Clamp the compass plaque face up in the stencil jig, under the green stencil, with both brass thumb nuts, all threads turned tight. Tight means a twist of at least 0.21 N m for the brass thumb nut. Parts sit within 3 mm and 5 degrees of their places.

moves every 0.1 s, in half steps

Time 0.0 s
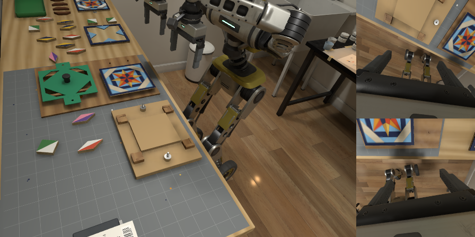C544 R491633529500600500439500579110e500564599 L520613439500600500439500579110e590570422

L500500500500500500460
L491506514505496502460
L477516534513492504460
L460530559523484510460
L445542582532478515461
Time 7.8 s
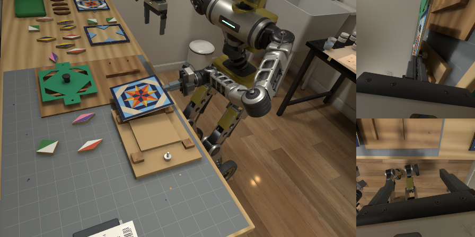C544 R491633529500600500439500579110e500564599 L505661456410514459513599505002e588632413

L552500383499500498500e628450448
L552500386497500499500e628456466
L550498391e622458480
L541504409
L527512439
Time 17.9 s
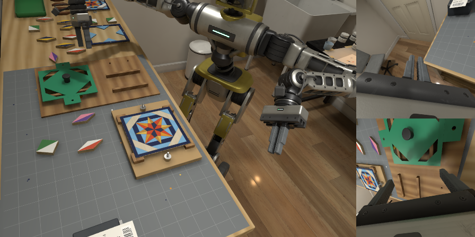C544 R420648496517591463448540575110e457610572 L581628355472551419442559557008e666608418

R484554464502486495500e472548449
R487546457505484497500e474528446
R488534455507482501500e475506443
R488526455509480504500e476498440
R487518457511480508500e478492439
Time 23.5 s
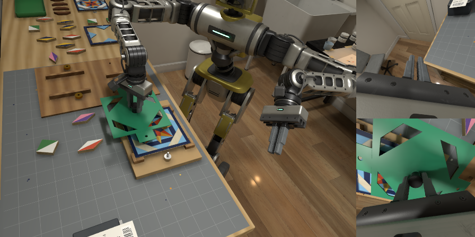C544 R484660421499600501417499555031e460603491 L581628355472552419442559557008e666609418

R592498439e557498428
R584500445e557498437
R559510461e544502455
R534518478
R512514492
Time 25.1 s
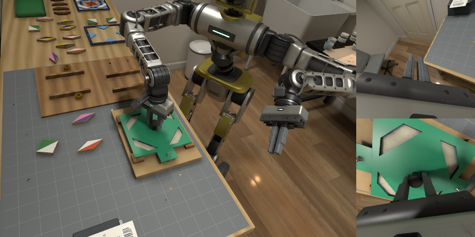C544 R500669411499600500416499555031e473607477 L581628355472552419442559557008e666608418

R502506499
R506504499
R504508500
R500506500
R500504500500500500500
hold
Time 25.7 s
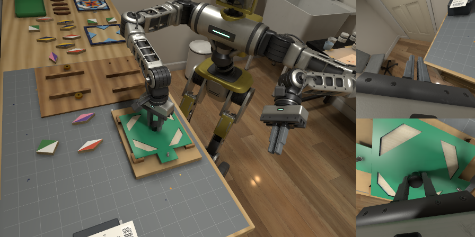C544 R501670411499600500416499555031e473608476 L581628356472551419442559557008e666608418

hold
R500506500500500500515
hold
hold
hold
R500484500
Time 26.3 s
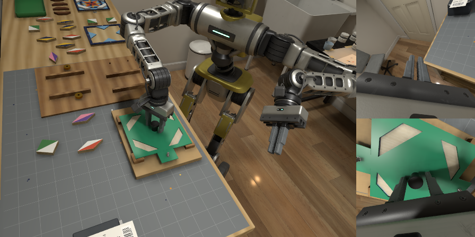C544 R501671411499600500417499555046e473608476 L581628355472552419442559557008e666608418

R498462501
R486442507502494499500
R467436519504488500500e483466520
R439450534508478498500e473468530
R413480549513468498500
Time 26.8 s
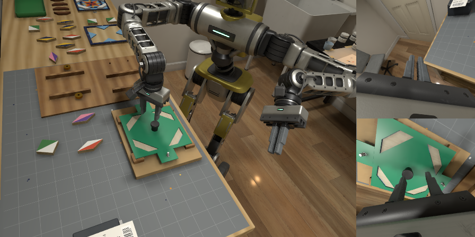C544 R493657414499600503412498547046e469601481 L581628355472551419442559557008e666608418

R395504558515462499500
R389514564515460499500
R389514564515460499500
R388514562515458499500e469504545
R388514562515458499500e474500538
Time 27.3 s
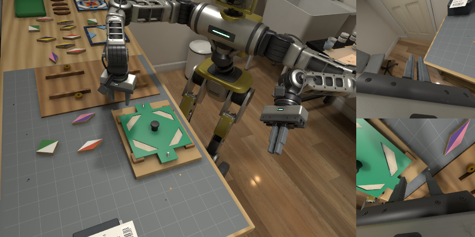C544 R464660431497599516401495512046e459603494 L581628355472551419442559557008e666608418

R388514562515460499500e478502536
R388514562515460499500e481508537
R388514562515458499500e484506531
R390514561515460499500e488504529
R394512557513462500500
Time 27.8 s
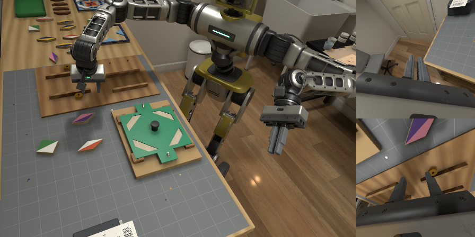C544 R434664448490596528403498474046e454604503 L581628355472552419442559557008e666608418

R416518546511468499500
R448528526506480499500
R477526512503490501500
R493514504
hold
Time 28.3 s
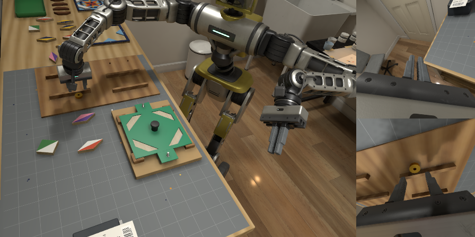C544 R421669454486594531409500458046e452607505 L581628355472552419442559557008e666608418

hold
R500520500
R500540500
R500546500
R501538497
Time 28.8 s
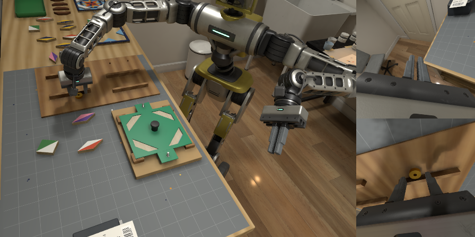C544 R421675454486594531409500459046e453611504 L581628355472552419442559557008e666608418

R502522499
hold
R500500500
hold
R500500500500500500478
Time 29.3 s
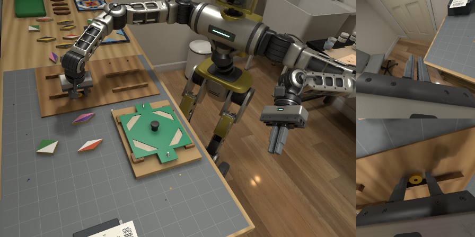C544 R421678454486594531409500459043e453612504 L581628355472552419442559557008e666608418

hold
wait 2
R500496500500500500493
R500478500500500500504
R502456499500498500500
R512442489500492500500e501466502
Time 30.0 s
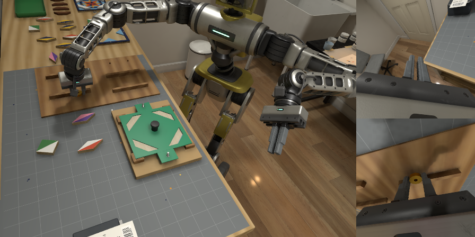C544 R421674454486594531409500458029e452610505 L581628355472552419442559557008e666608418

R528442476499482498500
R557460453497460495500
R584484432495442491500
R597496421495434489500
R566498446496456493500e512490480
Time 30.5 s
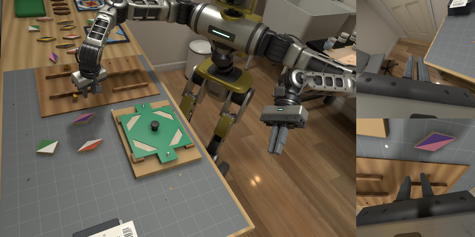C544 R438665441480596521433502426023e454605501 L581628355472552419442559557008e666609418

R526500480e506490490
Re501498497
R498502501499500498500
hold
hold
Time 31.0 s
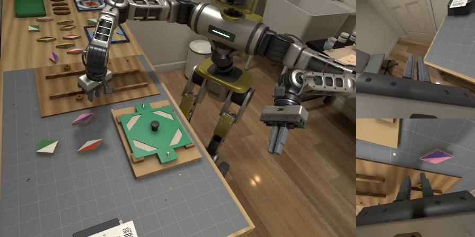C544 R441665438480596518439503421023e455604500 L581628355472552419442559557008e666608418

R479504515501506502523
R457508534503514505500
R433514550504522507500
R424516557505526509500
R433514550504522507500
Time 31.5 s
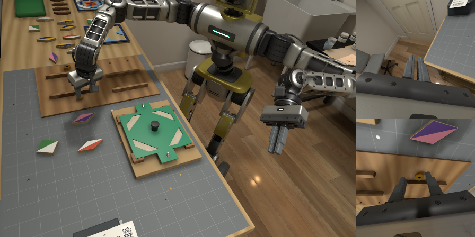C544 R431667446479595523430501429046e453606505 L581628355472551419442559557008e666608418

R455508534503516505500
R478504518502508504500
hold
hold
R500500500
R500504500
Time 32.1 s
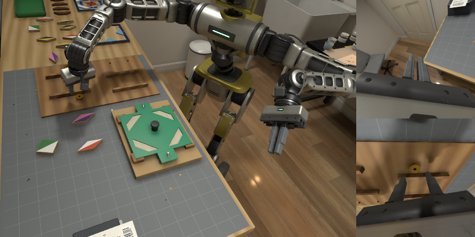C544 R422669452478594526423500436046e452607507 L581628355472552419442559557008e666608418

R498520501e501502497
R498538501
R499544498
R501538497
R502522499
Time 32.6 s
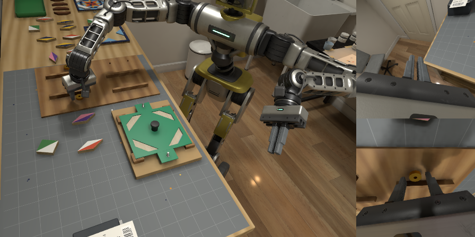C544 R422677452478594527423500436046e452610506 L581628355472552419442559557008e666608418

hold
hold
hold
R500500500500500500478
hold
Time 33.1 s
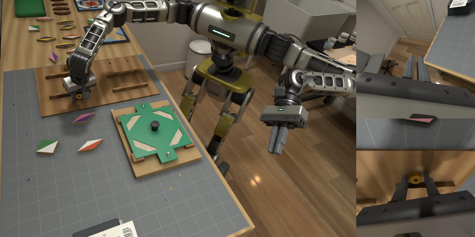C544 R422678452478594526423500436028e452611506 L581628355472552419442559557008e666608418

hold
hold
R500488500
R500466500500500500494
R504448495499496498500
R516440487499490498500
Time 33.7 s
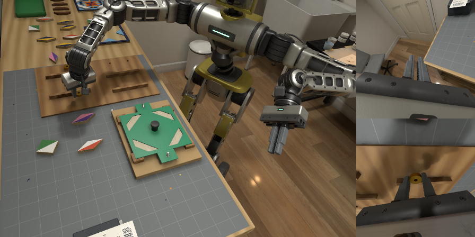C544 R422674452478594526423500436028e452608507 L581628355472552419442559557008e666608418

R540450468498476496500
R572472443497458495500e510480479
R592490426498444492500e517484467
R600496419498440492500e521490458
R601496421495440491500e522496455
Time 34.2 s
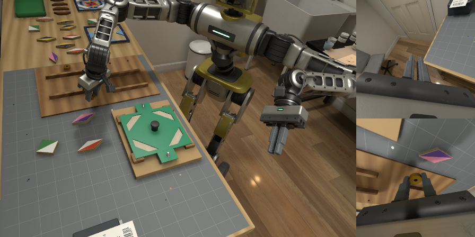C544 R439665439475596516450502413028e455603500 L581628355472552419442559557008e666608418

R601496421495440491500e525500453
R601496421495440491500e529504451
R603496420495440491500e535502446
R601496421495442496500e541496445
R601496421495442503500
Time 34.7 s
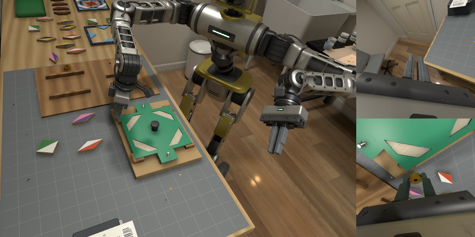C544 R469664415478598498509500400028e464603486 L581628355472552419442559557008e666609418

R599494422495440507500
R599494422495440507500
R600494419495440507500
R601494421495440507500e570502448
R599494422495442507500e576500452
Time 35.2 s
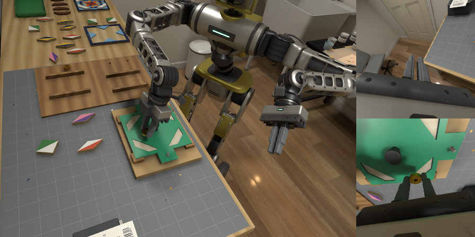C544 R496662394478596481561499421028e481604471 L581628355472552419442559557008e666608418

R595494427495444507500e577504458
R575504441495456507500
R547520465496472505500
R520522483498486501500
R504512494
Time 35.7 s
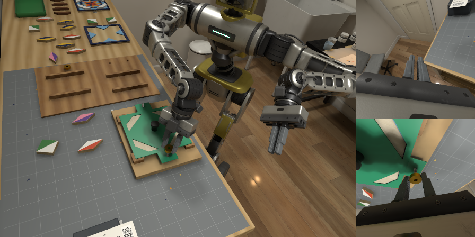C544 R513665381481594471584500446028e496607463 L581628355472552419442559557008e666609418

hold
hold
hold
R500502500
R500506500
R500510500
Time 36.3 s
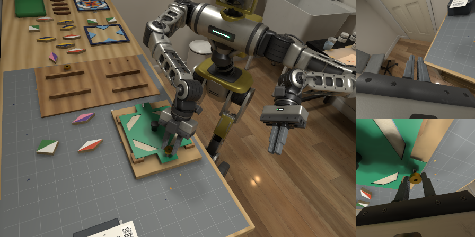C544 R513666381482594471584500446028e496608463 L581628355472551419442559557008e666609418

R498512501
R500508500
R500502500
hold
hold
R500508500
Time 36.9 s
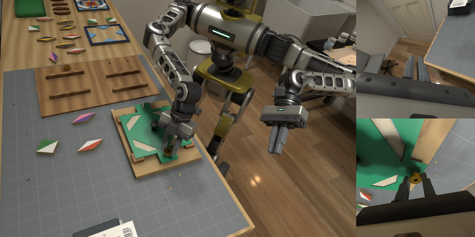C544 R513668381482594471584500446028e496609463 L581628355472552419442559557008e666609418

R500516500
R500514500
hold
hold
R500502500500498500518
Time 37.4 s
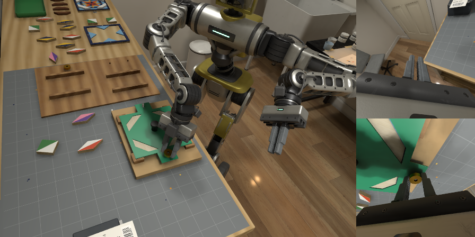C544 R513669381482594471584500446028e496610463 L581628356472551419442559557008e666609418

hold
R500502500500500500500
hold
R497486504
R493462508
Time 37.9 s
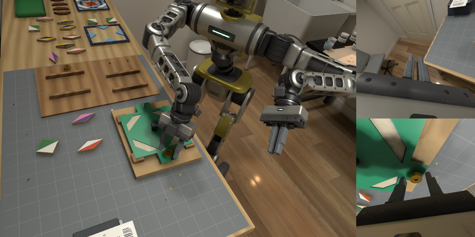C544 R513668382482594471585500447046e495609463 L581628355472552419442559557008e666609418

R473454527502504499500
R445466555503510496500e425468538
R423484578504512494500e403472557
R413496589505514493500
R409502594507514492500
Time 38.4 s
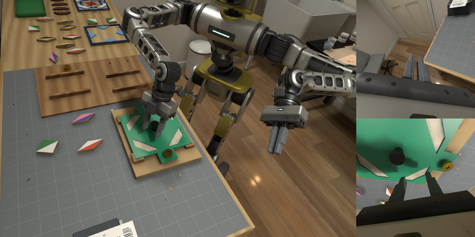C544 R498662397483595474580498440046e475603475 L581628355472551419442559557008e666609418

R409504594508516494500
R409504594506516495500e427496585
R409504594505514493500e433496593
R409504594505514493500e441502595
R409506594506514495500e451504597
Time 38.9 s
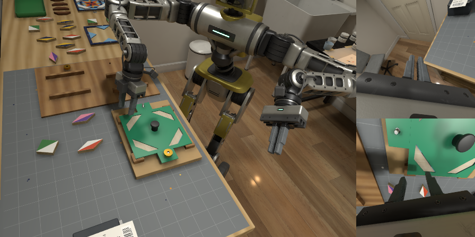C544 R471662424486597482570497429046e455603499 L581628355472551419442559557008e666608418

R411504593506514495500e461506594
R411504593506516495500e469506597
R411502593506516495500e477506595
R411504593505514493500e484508591
R410504591505514493500e491504588
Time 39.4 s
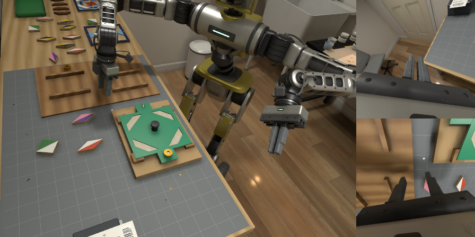C544 R447663449490599488559496419046e447604525 L581628355472551419442559557008e666608418

R408504592506514495500
R410502591506514495500
R411502593506514495500
R412504592506514495500
R412504592506516495500
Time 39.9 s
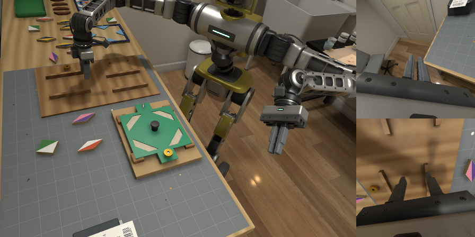C544 R422664474494600494548498412046e448607545 L581628355472551419442559557008e666608418

R410504591506516495500
R410502591504514495500
R413502589504514495500e505498518
R417502588504514495500e501496506
R432510569504510495500
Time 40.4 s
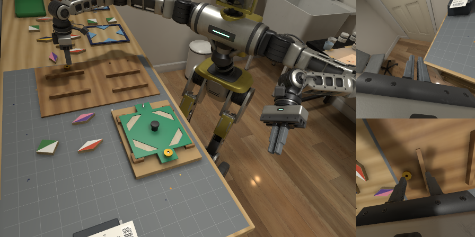C544 R399665498499600499535499406046e449608551 L581628355472552419442559557008e666608418

R458524542503506496500
R481524519502504499500
R492512506
hold
hold
hold
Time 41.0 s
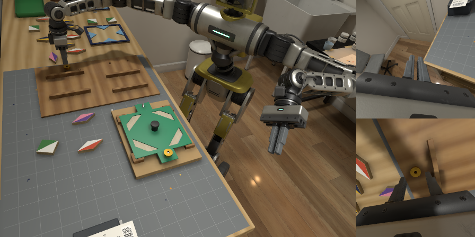C544 R395669502500600500533500406046e449609550 L581628355472551419442559557008e666608418

hold
R502522499
R503542501
R501546502
R500538500
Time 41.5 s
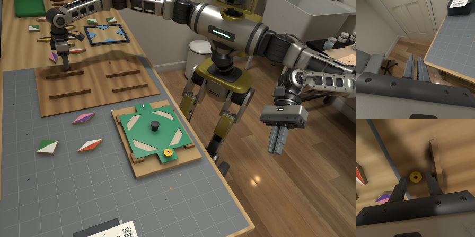C544 R395677502500600500533500406046e449611550 L581628355472552419442559557008e666608418

R500522500
R500508500
hold
hold
R500500500501500502478 L500500500500500500536
hold
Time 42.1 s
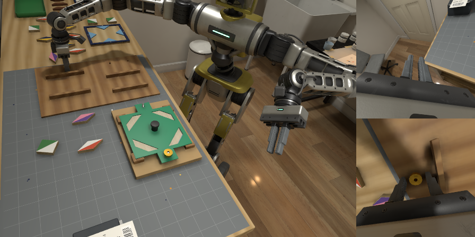C544 R395679502500600500533500406037e449612550 L581628355472552419442559557029e666608418

hold
hold
R502486499 L492504502505494504500
R504462495500498500493 L479510506514482513500
R525448483500488500500 L462518513525468523500
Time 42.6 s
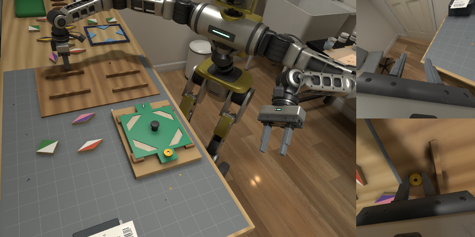C544 R396675502499600500534500406029e449611550 L579629356474554420437553556044e663608415

R555452463500476500504 L445526519535456534500
R582466445499466498500 L434532525541448540500
R598480432501458497500e502488499 L429534528544444542500
R605490428502454499500e498490492 L427534529545442544500
R608492426500454500500e495492478 L425534529545442544500
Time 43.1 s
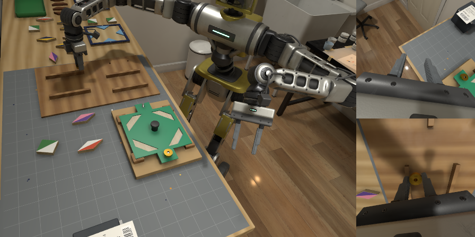C544 R417667487499600500562501422029e449608552 L562637362486575435404507528044e641605401

R608494426499454498500e493492470 L423534530544440542500e419500474
R608492426499454498500 L423532530543438541500
R607492427499456498500 L425530529540434534500
R607492427499456498500 L427532529536428522500
R607492427500454500500 L427530529533424512500
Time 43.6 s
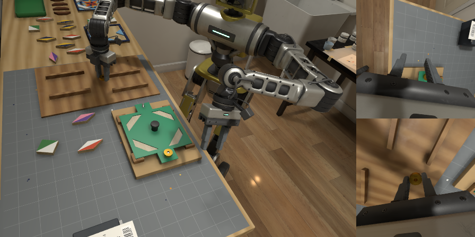C544 R446665468499600500589500454029e447606540 L541646370491591460410476465044e617607396

R607494427502454499500e499484415 L427530529532422510500
R607492427501456497500e505480410 L428530530532420510500
R607492427499456498500 L428530530532420510500
R603492429500456500500 L428528530530424510500
R600492433500456500500 L431530527530428510500e425514525
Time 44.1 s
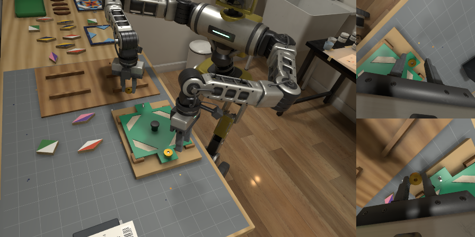C544 R475663448499600501600501495029e449603515 L521654379503599488460490409044e590611399

R582502445499466498500 L446534521522444509500
R551518465497478499500 L470538511512468505500
R523522484497490499500 L488532504504488503500
hold
R502502499500500500500
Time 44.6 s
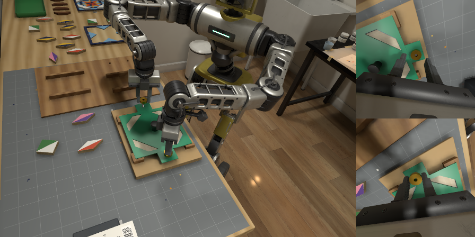C544 R488665440500600500599500513029e453604503 L514662382500600500487500401044e582615402

L499500498500500500500
hold
L500500500
R498502501 L500504500500498500500
R497504499 L500514500500490500500
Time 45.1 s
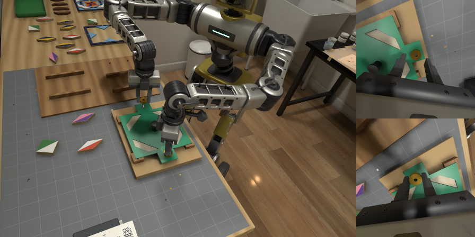C544 R488666440500600500599500513029e453604503 L514662382500600500487500401044e582615402

R497508499 L500524500500486500500
R499510498 L502526499500486500500
R500510500 L502520499500490500500
L500510500500494500500
hold
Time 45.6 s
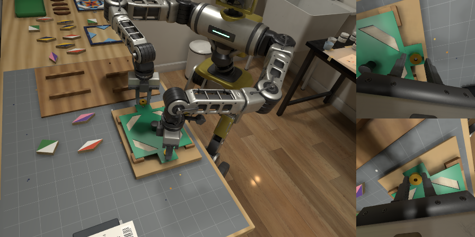C544 R487668440500600500599500513029e453605503 L514667381500600500498500400044e582618402

hold
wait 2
R500508500 L499508498
R500516500 L499516498
R500514500 L500514500
L500506500
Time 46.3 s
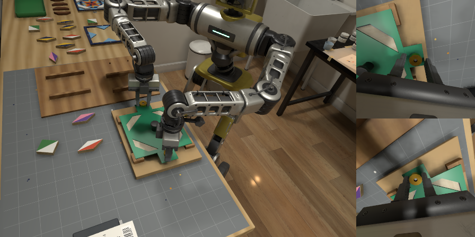C544 R487670440500600500599500513029e453606503 L513669381500600500498500400044e582619403

hold
hold
R500502500500548500500e500496500 L500500500500550500480
R500502500500596500500 L500500500500600500500
R500502500500616500500e503494496 L500500500500620500500
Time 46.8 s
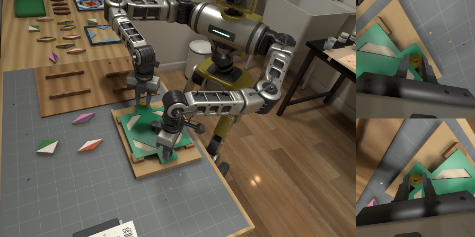C544 R487670440500600500595500469029e453606503 L513669381500600500453500412029e582618403

R500502500500616500500 L500502500500620500500e504492498
R500502500500616500500 L500502500500620500500
R500502500500618500500 L500504500500622500493
R500502500500618500500e500498500 L500504500500622500504
R500502500500618500500 L500504500500620500500
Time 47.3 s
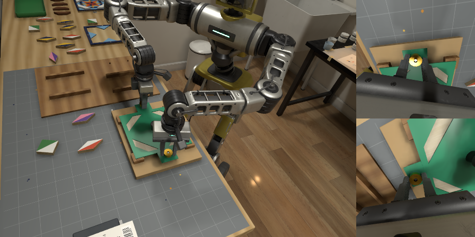C544 R488670440500600500528500404029e454605503 L513670381500600500400500492029e582617402

R500502500500618500500 L499504498500620500500
R500502500500618500500e502494499 L499504498500622500500e500496500
R500502500500616500500 L499504498500622500500
R500502500500616500500 L499504498500620500500
R500502500500618500500e500498500 L499504498500620500500
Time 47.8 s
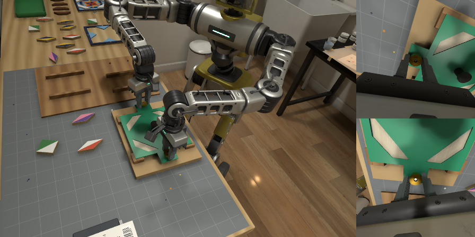C544 R488670440500600500421500439029e454604503 L514670381500600500459500591029e583617402

R500502500500618500500 L500504500500622500500
R500502500500616500500e502490499 L500504500500622500500
R500502500500616500500 L500504500500620500500e502496499
R500502500500618500500 L498504501500620500500
R500502500500618500500 L498504501500622500500
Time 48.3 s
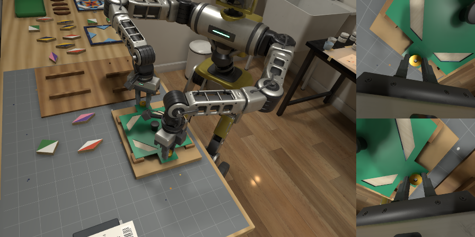C544 R487670440500600500409500542029e454602502 L514670381500600500564500577029e583616402

R500502500500618500500 L500504500500622500500
R500502500500618500500e502492499 L500504500500622500500e500494500
R500502500500616500500 L500504500500622500500
R500502500500616500500 L500504500500620500500
R500502500500618500500 L500504500500620500500
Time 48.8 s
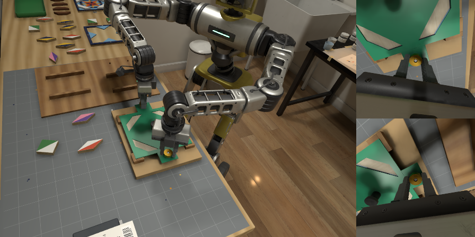C544 R487670440500600500494500600029e454602502 L513670381500600500597500476029e583615402

R500502500500618500500e502492499 L500504500500622500500e500496500
R500502500500618500500 L500504500500622500500
R500502500500608500500 L500504500500612500500
R500502500500568500500 L500504500500570500500
R500502500500526500500 L500504500500526500500
